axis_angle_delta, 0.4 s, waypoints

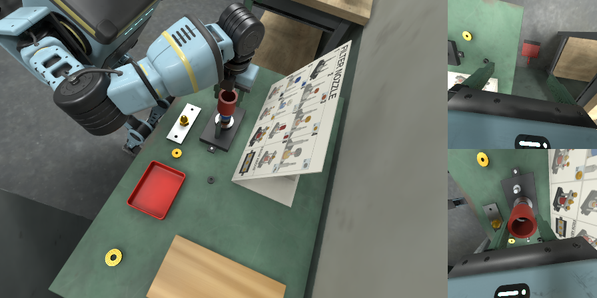R 561 -126 155, 0 0 -100, 100 5 0, 54. L 487 221 197, 0 0 -100, 0 100 0, 110. Base. Camera 674 -513 650, -10 43 -90, 90 43 10

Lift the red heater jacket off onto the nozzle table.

right position: -4.1 2.4 2.1; rotation: -0.07 -0.99 0.15 0.2; gripper: 4.8
left position: 0.0 0.0 0.0
base: 0.0 0.0 0.0
